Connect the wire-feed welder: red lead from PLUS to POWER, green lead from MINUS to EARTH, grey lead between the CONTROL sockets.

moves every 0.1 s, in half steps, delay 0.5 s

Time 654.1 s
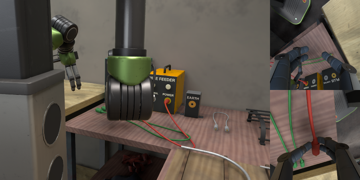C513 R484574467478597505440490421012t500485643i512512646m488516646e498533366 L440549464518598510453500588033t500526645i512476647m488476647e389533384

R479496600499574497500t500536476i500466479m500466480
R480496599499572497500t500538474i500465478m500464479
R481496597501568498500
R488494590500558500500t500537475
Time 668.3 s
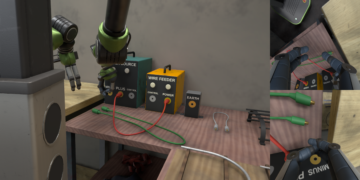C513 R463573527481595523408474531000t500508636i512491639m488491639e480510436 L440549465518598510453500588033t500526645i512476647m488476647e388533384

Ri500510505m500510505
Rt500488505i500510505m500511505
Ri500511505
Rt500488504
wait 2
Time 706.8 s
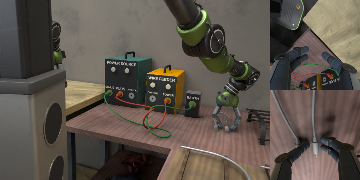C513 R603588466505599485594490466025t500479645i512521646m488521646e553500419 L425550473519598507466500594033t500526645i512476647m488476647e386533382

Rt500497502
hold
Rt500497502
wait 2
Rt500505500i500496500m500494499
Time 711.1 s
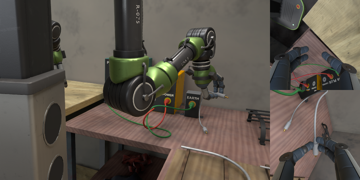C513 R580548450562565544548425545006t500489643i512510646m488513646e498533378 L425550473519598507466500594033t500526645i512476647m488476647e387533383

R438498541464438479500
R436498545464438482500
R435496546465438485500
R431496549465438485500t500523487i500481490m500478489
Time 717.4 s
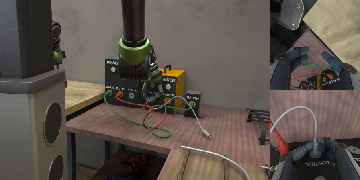C513 R524573510495599512405492530006t500489643i512511646m488513646e501521422 L425550473519598507466500594033t500526645i512476647m488476647e386533382

R499496497t500501500i500499500
R496492488
R492488476
R491486470
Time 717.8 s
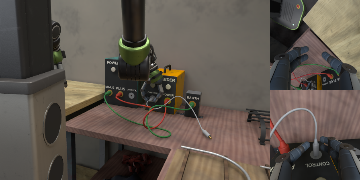C513 R524573509495599511405492530028t500477645i512522646m488522646e501521422 L425550473519598507466500594033t500526645i512476647m488476647e386533382

R491486473
R493490481
hold
hold
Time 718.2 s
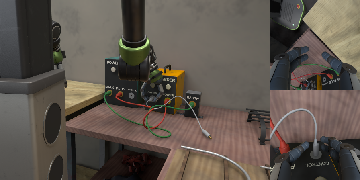C513 R523572508495599511405492530028t500477645i512522647m488522646e501521422 L425550473519598507466500594033t500526645i512476647m488476647e386533382

hold
hold
R499496497 L499498497
R499488497e501490503 L499490497e501492503
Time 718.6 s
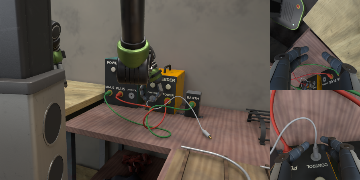C513 R522571504495599512405492530028t500477645i512522647m488522646e500523418 L425550473519598507466500594033t500526645i512476647m488476647e386533382

R499474497e501476503 L499476497e501476503
R501458498e501458503 L499458497e502460504
R500442500e500448504 L499442497e503450507
R499436497e500446504 L499436497e503448507
R499438497e500446504 L499438497e503448507
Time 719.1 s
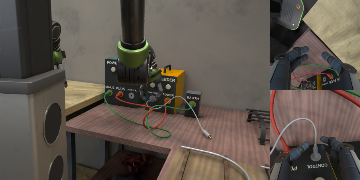C513 R522571504495599511405492530028t500477645i512522647m488522646e500523417 L425550473519598507466500594033t500526645i512476647m488476647e387533382

R499446497e501448503 L498446499e502448504
R498448499e501448503 L498450499e501448503
R498448499e501448503 L498450499e501448503
R498448499e501448503 L499448497e501448503
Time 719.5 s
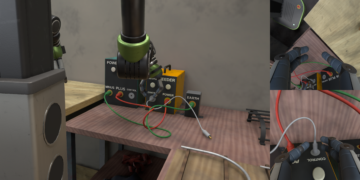C513 R522564504495599511405492530028t500477645i512522647m488522646e500518418 L425543473519598507466500594033t500526645i512476647m488476647e387528383

R499452497e501448503 L499452497e500448500
R499464497e500452500 L499464497e498452496
hold
hold
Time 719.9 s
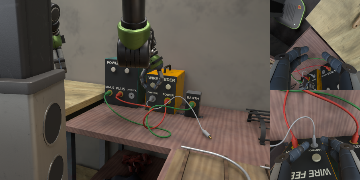C513 R522554504495599511405492530028t500477645i512522647m488522646e500509418 L425533473519598507466500594033t500526645i512476647m488476647e387519383

hold
hold
R508500491502510501500
R517504480502524501500
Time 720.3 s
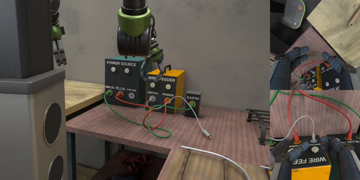C513 R522546504495599511405492530028t500477645i512522647m488522646e500500418 L425525473519598507466500594033t500526645i512476647m488476647e387510383

R528508468506538502500
R536510459508550503500
R543514451514558504500
R548516447519564503500
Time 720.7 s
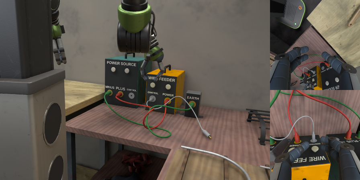C513 R522546504495599511405492530028t500477645i512522647m488522646e500498417 L425525473519598507466500594033t500526645i512476647m488476647e386508382

R550518444524568503500
R550516444528568504500
R547516445529568507500
R546516446528568508500
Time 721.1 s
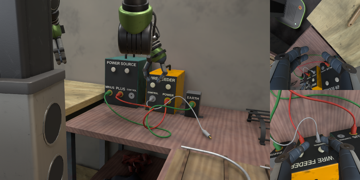C513 R526547500496599515413489548028t500477645i512522647m488522646e501500414 L425525473519598507466500594033t500526645i512476647m488476647e386508382

R544516450527568510500
R543514451524568511500
R541514455522568514500
R541514455519570515500
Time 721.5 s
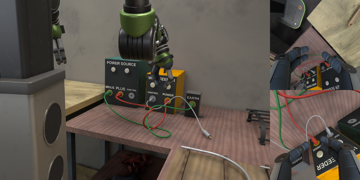C513 R535550491503596529438479576028t500477645i512522647m488522646e503503405 L425525473519598507466500594033t500526645i512476647m488476647e386508382

R540514456518570516500
R538512455515570517500
R537512457513570518500
R539512458513570518500
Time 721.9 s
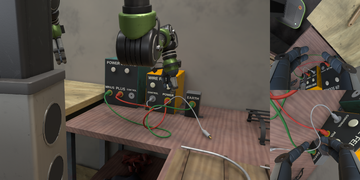C513 R543553483513590541475463589028t500477645i512522647m488522646e503506394 L425525473519598507466500594033t500526645i512476647m488476647e386508382

R540512459510570518500
R540512459507570519500
R540512456506570520500
R541514458503570521500
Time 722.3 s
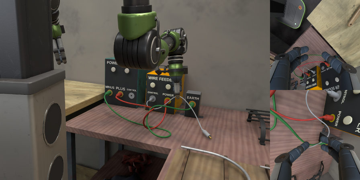C513 R550556475522587544517452586028t500477645i512522647m488522646e503507389 L425525473519598507466500594033t500526645i512476647m488476647e387508382

R542514456500572522500
R542514456498572522500
R545512455496570521500
R545514455494566520500
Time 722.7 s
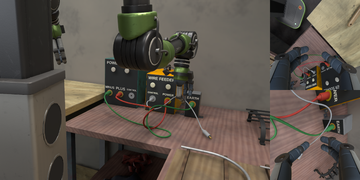C513 R557558468530587538555451568028t500477645i512522647m488522646e503507386 L425525473519598507466500594033t500526645i512476647m488476647e387508382

R544512457493560519500
R539510461491554518500
R531508470489542517500
R522506476489528514500
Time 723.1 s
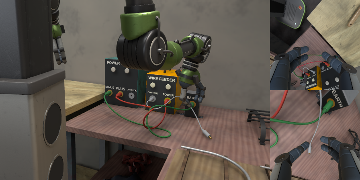C513 R565561460533591525584460536028t500477645i512522647m488522646e505507387 L425525473519598507466500594033t500526645i512476647m488476647e387508382

R513502487492516509500
hold
hold
R498498496
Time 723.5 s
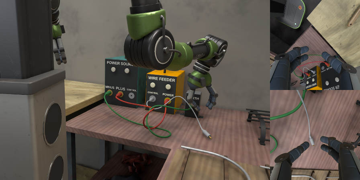C513 R572564453528596510596472503028t500477645i512522647m488522646e510506389 L425525473519598507466500594033t500526645i512476647m488476647e387508382

hold
hold
hold
R497498498502500497500
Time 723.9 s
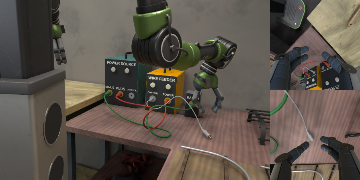C513 R575565450522598501597478491028t500477645i512522647m488522646e514505391 L425525473519598507466500594033t500526645i512476647m488476647e387508382

R497500498507498493500
R493504496510490492500
R490506496509478494500
R489512495505468496500
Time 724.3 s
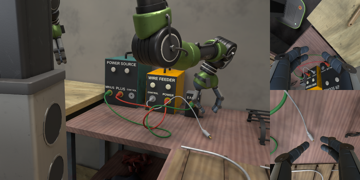C513 R575565449522598501597478491028t500477645i512522647m488522646e514505391 L425525473519598507466500594033t500526645i512476647m488476647e387508382

R487520494503462495500
R490532494499460497500
R493544496494462501500
R498558499488470511500
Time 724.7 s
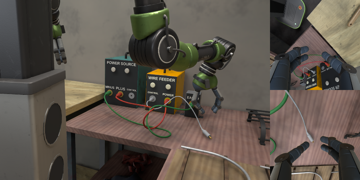C513 R575565449525597506597475494028t500477645i512522647m488522646e512506389 L425525473519598507466500594033t500526645i512476647m488476647e387508382

R503570502483480520500
R506570502482488521500
R507564500484492518500
R506550499487496513500
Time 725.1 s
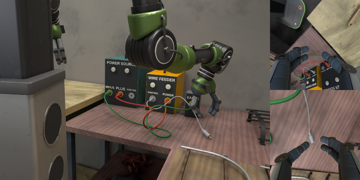C513 R573570449525596513595473515028t500477645i512522647m488522646e511506388 L425525473519598507466500594033t500526645i512476647m488476647e387508382

R501536498493498507500
R499520497
R497506498499500502500
hold
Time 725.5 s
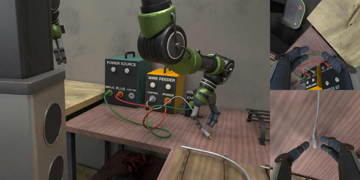C513 R574582449514599506595485529028t500477645i512522647m488522646e518504395 L425525473519598507466500594033t500526645i512476647m488476647e387508382

R498498499
hold
Rt500504500i500496500m500496500
Rt500505500i500495500
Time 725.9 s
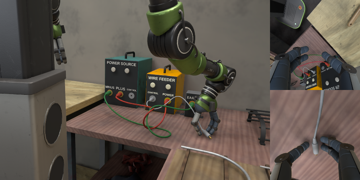C513 R574588449509600501595491531028t500477645i512522647m488522646e525500401 L425525473519598507466500594033t500526645i512476647m488476647e386508382

Ri500495500m500496500
Rt500505500i500495500m500496500
Rt500505500i500495500m500496500
Rt500505500i500495500m500496500
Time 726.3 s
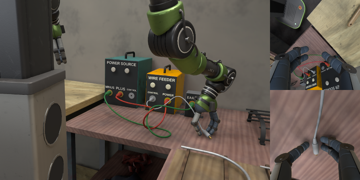C513 R574588449508600501595492531028t500477645i512522647m488522646e525500401 L425525473519598507466500594033t500526645i512476647m488476647e387508382

Rt500505500i500495500m500496500
Rt500499500i500495500m500501500
Rt500505498i500496499m500496499
Rt500518491i500487494m500486494
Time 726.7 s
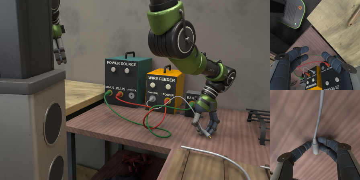C513 R574588449508600501595492531017t500483645i512516647m488517646e525500401 L425525473519598507466500594033t500526645i512476647m488476647e387508382

Rt500529483i500479489m500477490
Rt500531481i500476487m500475488
R498496499501500498500t500528483
R497478498506502494500t500526485m500473487
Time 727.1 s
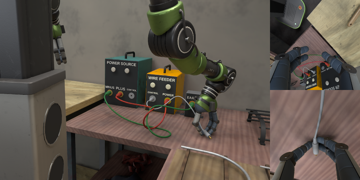C513 R574588449508600501595492531012t500485646i512512647m488516647e525500401 L425525473519598507466500594033t500526645i512476647m488476647e387508382

R493456496512502489500
R489428495519504481500i500479488
R483406496525504476500
R475388503528498471500
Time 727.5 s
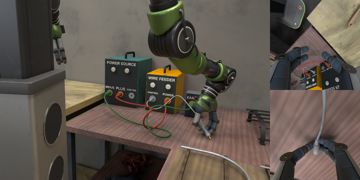C513 R574588449508600501595492531005t500490643i512509646m488515646e525500401 L425525473519598507466500594033t500526645i512476647m488476647e387508382

R465378511530488467500
R453380522530474464500
R442390532524460463500
R432414540515448465500
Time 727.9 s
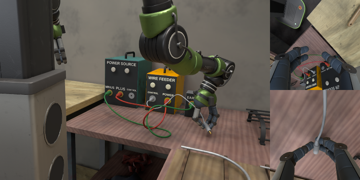C513 R574580449516598508594482528005t500490643i512509646m488515646e519503395 L425525473519598507466500594033t500526645i512476647m488476647e387508382

R426440545504438467500
R422466548497432472500t500525486m500472486
R422482548491430473500
R424492549487430475500
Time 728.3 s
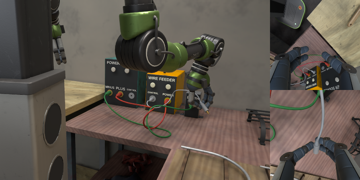C513 R568560452533590527586459531005t500490643i512509645m488515646e504507384 L425525473519598507466500594033t500526645i512476647m488476647e387508382

R427498548486432477500
R427498548485432479500
R424498549485430479500
R423498550483430478500
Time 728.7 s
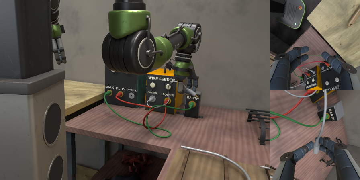C513 R556550461537583543560444557005t500490643i512509645m488515646e497508377 L425525473519598507466500594033t500526645i512476647m488476647e387508382

R420498551482430479500
R419498553481430481500
R417498556480430483500
R414498557480430483500t500524487i500479488m500472485
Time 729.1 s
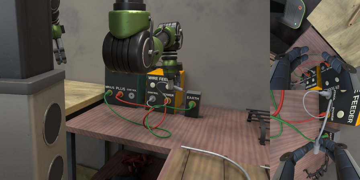C513 R543549470529582549522444580005t500490643i512509645m488515646e497508378 L425525473519598507466500594033t500526645i512476647m488476647e387508382

R413498558479430484500
R409498561475432487500
R408496562474432488500
R406498566476432489500
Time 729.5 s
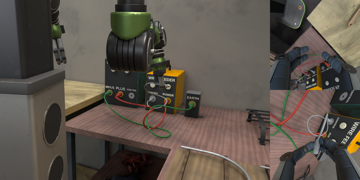C513 R529549480518585550480454586005t500490643i512509645m488515646e498508383 L425525473519598507466500594033t500526645i512476647m488476647e387508382

R403502566478430490500
R406518566483430494500
R415536567488434497500
R444566562491452499500
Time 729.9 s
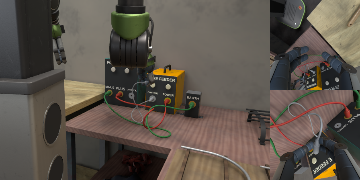C513 R513549490506590543442469575005t500490643i512509645m488515646e497507393 L425525473519598507466500594033t500526645i512476647m488476647e387508382

R476586553496474500500
R499592542497490501500
R509584534
R511566524
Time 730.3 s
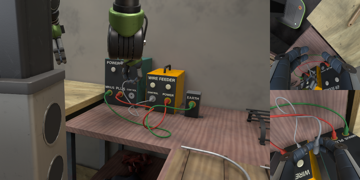C513 R497551503496595531414481547005t500490643i512509645m488515646e493503407 L425525473519598507466500594033t500526645i512476647m488476647e386508382

R509548515
R505526508
hold
Rt500520488i500486493m500483492
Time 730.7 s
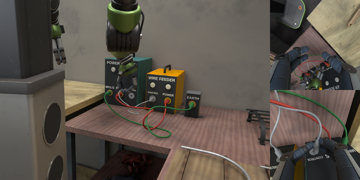C513 R492566512491596525407483533005t500490643i512508645m488515646e491498417 L425525473519598507466500594033t500526645i512476647m488476647e386508382

R501500498i500486493
Rt500516491i500487494m500489496
Rt500491507i500505505m500506505
Rt500493507i500504505m500504505
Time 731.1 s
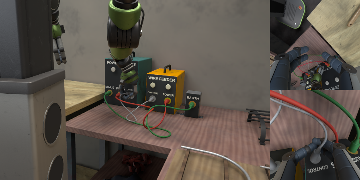C513 R493574515491596526407482533000t500499639i512501642m488503641e491495423 L425525473519598507466500594033t500526645i512476647m488476647e386508382

R503502495499494497500t500495505i500502503m500502503
R505506492498486496500t500497502i500502501
R509514489498478496500t500511494i500490495m500490495
R512518489496470495500t500523486i500481490m500482491
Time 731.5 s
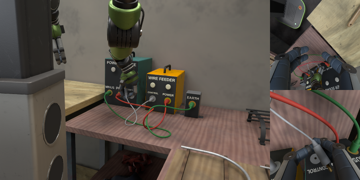C513 R494574515491596526407482533000t500500639i512502642m488503642e491495423 L425525473519598507466500594033t500526645i512476647m488476647e386508382

R516522486495464492500t500529480i500475486m500477487
R517524485495460492500
R518528483495458492500t500523483i500479487
R521528482495458492500t500521485i500481488
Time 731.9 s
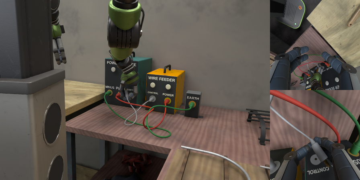C513 R494575515491596525405484528000t500494645i512505646m488506646e491495423 L425525473519598507466500594033t500526645i512476647m488476647e386508382

R520526484495458492500
R517524485495460492500
R514522485495464492500i500482489
R513518487497470493500
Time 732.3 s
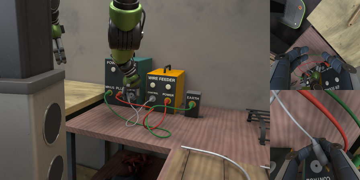C513 R497579513490598520401488508000t500502641i512499644m488501644e492496421 L425525473519598507466500594033t500526645i512476647m488476647e386508382

R509512489499478494500
R507508493499484497500
R503504495
R502502497
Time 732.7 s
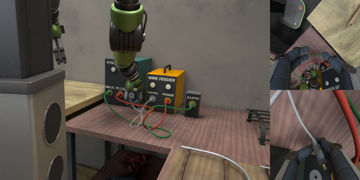C513 R500584510490599514402492483000t500502641i512498644m488500644e493498418 L425525473519598507466500594033t500526645i512476647m488476647e386508382

hold
hold
hold
Rt500517488i500485491m500485491
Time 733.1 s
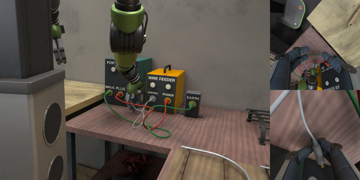C513 R502587509491599511405495470000t500502641i512498644m488500644e494499417 L425525473519598507466500594033t500526645i512476647m488476647e386508382

Rt500501497i500500498m500500498
Rt500482503i500518502m500516502
Rt500476505i500523503m500521503
Rt500477505i500521503m500519503
hold
